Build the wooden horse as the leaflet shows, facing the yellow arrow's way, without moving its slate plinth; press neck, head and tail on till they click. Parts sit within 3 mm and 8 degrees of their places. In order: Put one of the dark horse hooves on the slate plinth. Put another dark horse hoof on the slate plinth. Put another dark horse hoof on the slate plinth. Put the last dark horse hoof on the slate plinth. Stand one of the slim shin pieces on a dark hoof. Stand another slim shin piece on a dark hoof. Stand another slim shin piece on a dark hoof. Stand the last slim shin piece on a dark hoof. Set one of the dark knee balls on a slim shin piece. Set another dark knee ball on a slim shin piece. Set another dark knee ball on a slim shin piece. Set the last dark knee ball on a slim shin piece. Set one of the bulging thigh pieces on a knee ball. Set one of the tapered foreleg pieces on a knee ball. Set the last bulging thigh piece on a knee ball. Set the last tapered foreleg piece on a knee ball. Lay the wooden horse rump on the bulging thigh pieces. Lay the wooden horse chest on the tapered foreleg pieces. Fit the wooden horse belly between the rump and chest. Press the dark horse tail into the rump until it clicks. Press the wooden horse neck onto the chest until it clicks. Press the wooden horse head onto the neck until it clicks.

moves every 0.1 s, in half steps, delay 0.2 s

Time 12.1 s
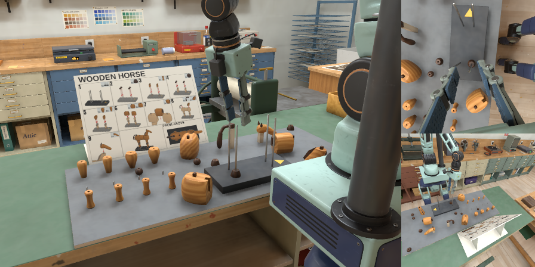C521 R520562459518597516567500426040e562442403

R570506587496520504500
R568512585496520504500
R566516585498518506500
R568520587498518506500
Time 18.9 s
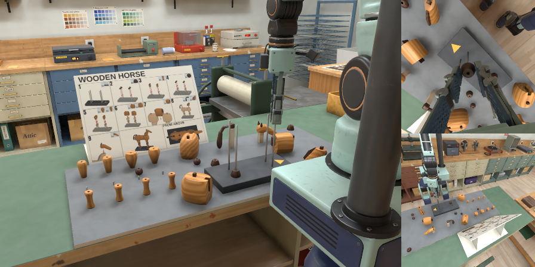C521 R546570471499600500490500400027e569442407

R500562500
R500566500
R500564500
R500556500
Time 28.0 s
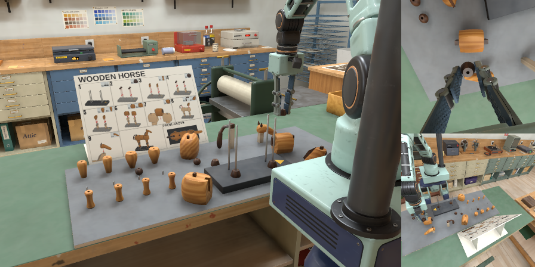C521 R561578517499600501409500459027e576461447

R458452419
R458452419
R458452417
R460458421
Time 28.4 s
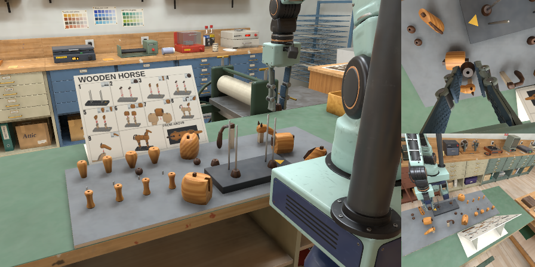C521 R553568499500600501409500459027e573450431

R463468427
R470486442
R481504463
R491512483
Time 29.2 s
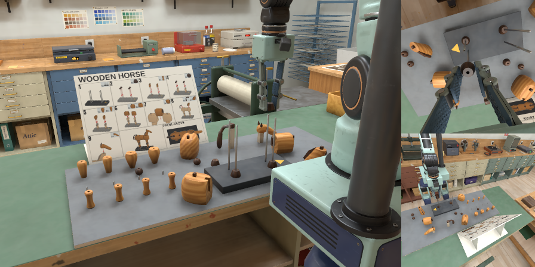C521 R543562479500600500409499459027e569443411

R500510502
R498520502
R498522500
R500518500
R500520498
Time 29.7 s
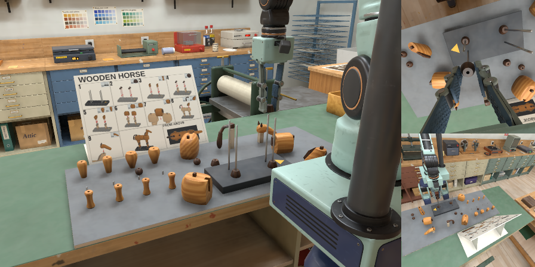C521 R543564479500600499409499458027e569443412

R500526500
R500538500
R500548500
R500556500
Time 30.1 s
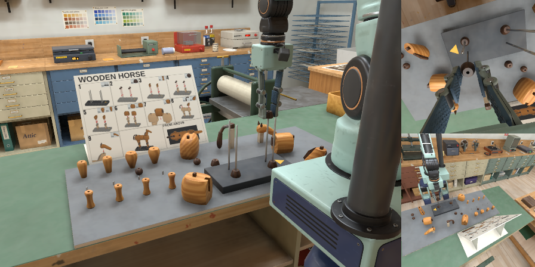C521 R543569479500600499409499458027e569444416

R500564500
R500566500
R500564498
R500556498
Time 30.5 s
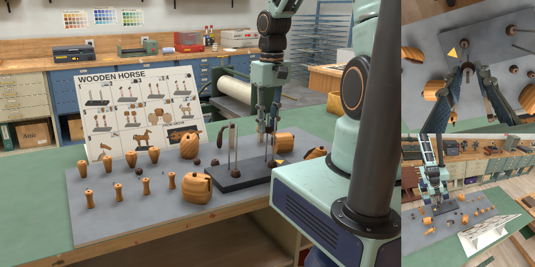C521 R543581479500600499409499459027e568447424

R500548500498500500500
R498540502488500495500
R498534504475500488500
R496528506469500484500
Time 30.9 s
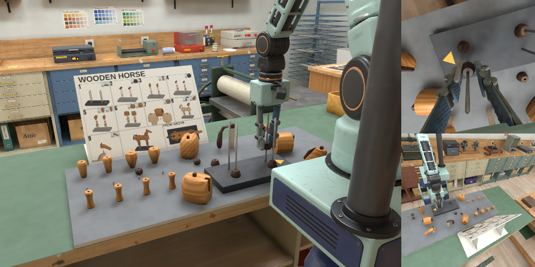C521 R543593479500600499409499459027e566452434

R496524506471500488500e489552567
R498522504483500493500
R498522502
R500516500
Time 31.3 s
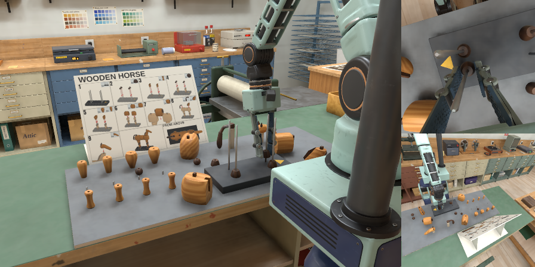C521 R542600480510597476409499459027e562464450

R500506500
R500502500
hold
hold
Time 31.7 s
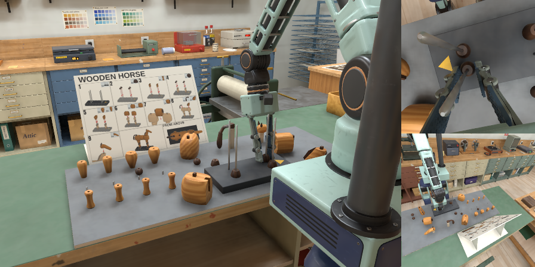C521 R542603480511596476409500459027e562465452

R500500500500500500512
hold
hold
hold
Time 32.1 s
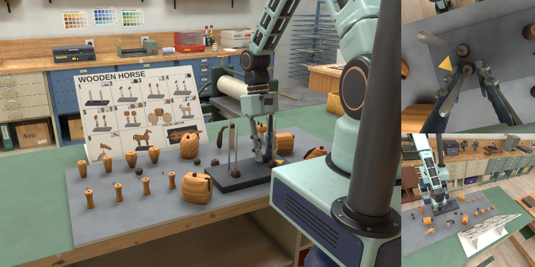C521 R542603480511596476409500459033e562465452

R500496500
R500474500
R500448500
R500420500
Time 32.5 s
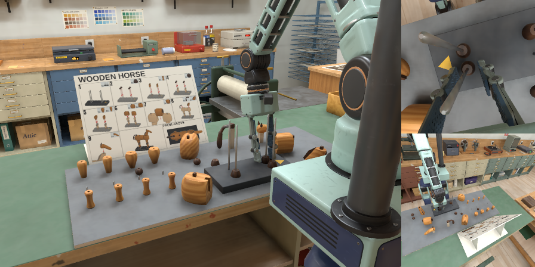C521 R542602480511596476409500459040e562465451

R500402500
R500396500
R500396500
R496394502500502500500
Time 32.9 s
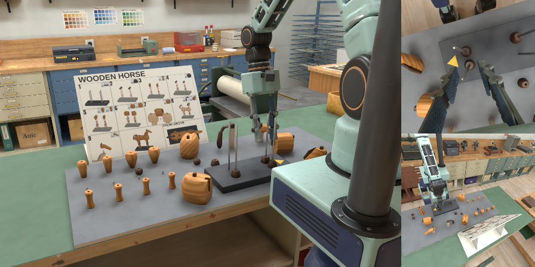C521 R542584480510597476409500458040e564457442

R484406503502504502500
R452444507506506504500
R419488510508508503500
R405528513510508503500
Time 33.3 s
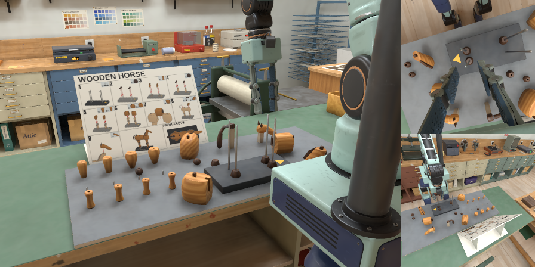C521 R539563481509597478408499460040e566449429

R405548513512508505500
R415562510512508505500
R423572512512508505500
R435584511512510505500
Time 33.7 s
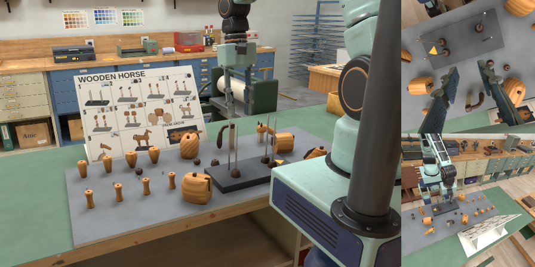C521 R518571483505599486406500466040e558453434

R450590508512510505500
R466586502512508505500
R480576503512506505500e478526524
R490562501510504505500
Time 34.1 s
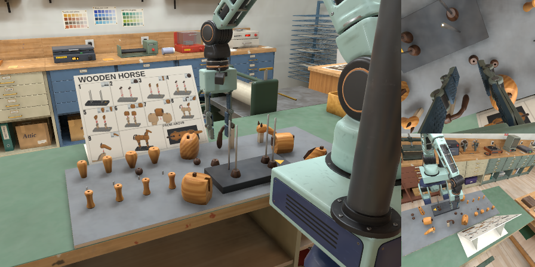C521 R507587485502600493404500472040e551458440

R496542500506504504500
R500522500
R500506502
hold
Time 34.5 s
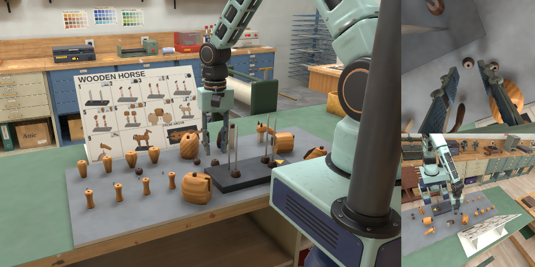C521 R505599485500600499403500476040e546463444

hold
R500522500
R500542500
R500546500
R500536500
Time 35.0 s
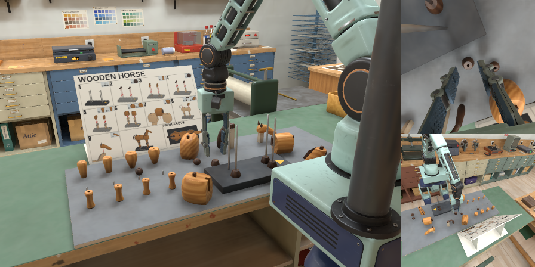C521 R505602485500600499403500476040e545466447

R500526500
R500518500
hold
hold
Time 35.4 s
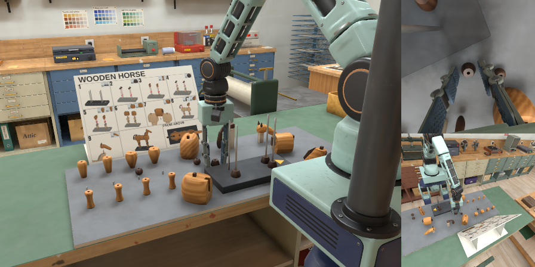C521 R505609485500600499403500476040e543469449

R500510502500500500490
R500510502500500500490
R500510502500500500490
R500510500500500500490
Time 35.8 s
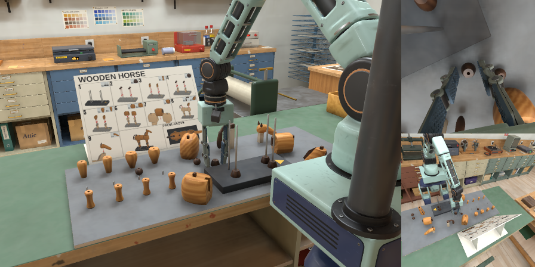C521 R505609485500600499403500476036e543469449

hold
hold
R500506500
R500486500500498500492
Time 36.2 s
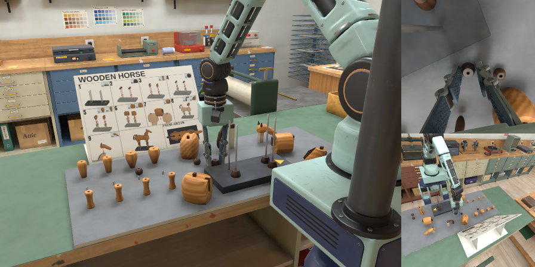C521 R505609485500600500403500476028e543469449

R502458500500496500500
R502426498500494500500
R504408496500494500500
R504402494498492500500
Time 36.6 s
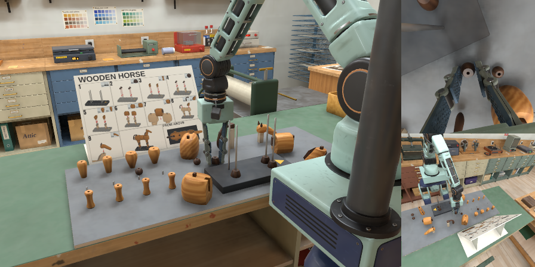C521 R505605485500600500403500474028e544466447

R505406490498492500500
R507404483498492500500
R512406475498490498500
R517414463498490498500
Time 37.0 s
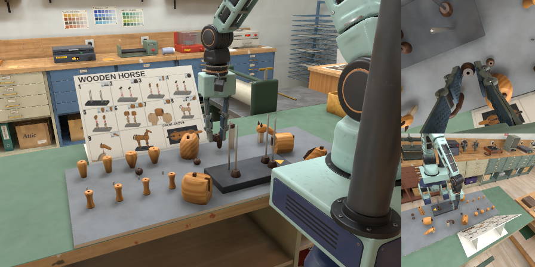C521 R506585484499600500405499469027e552456436

R525428452498492498500
R528446446500494500500
R526464446500494500500
R521488458498494498500
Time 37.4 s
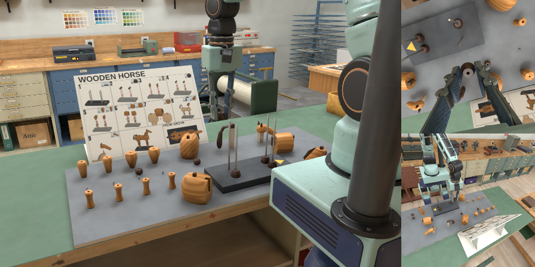C521 R510566476499600500407499462027e559447422

R512508473
R505512490
hold
hold
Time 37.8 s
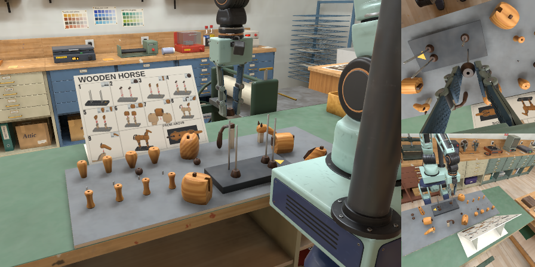C521 R515563467500600499409500459027e562444412

hold
R498506500
R498512500
R500514500
